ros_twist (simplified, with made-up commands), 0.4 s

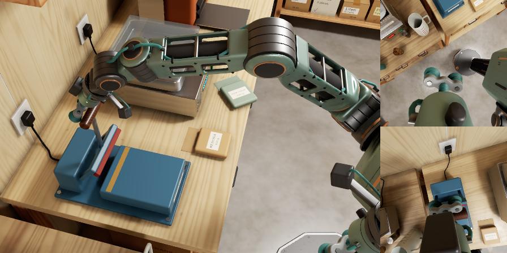R 664 -594 303, 40 -40 -83, -71 -71 0, 40. L 447 20 478, 10 -25 -96, -99 0 -10, 40. Camera 755 100 1045, -32 -54 -78, -86 50 1

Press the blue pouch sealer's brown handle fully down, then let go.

right_twist: {linear: {x: -0.088, y: 0.092, z: -0.056}, angular: {x: -0.02, y: -0.04, z: 0.00}}
right_gripper: {position: 0.040}
left_twist: {linear: {x: 0.000, y: 0.000, z: 0.000}, angular: {x: 0.00, y: 0.00, z: 0.00}}
left_gripper: {position: 0.040}
